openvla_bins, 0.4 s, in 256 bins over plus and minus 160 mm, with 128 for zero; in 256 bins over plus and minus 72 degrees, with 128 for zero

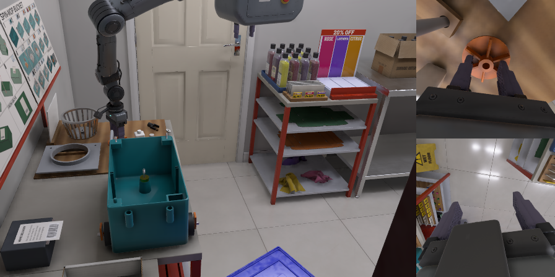R 200 -579 2025, -4 88 48, 86 -22 47, 94. L -390 -8 1564, -4 88 47, -65 -38 65, 44. Base. Camera 795, 4 -88 -48

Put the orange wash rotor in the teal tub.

128 128 128 128 128 128 255 128 129 128 128 128 128 36 128 128 128
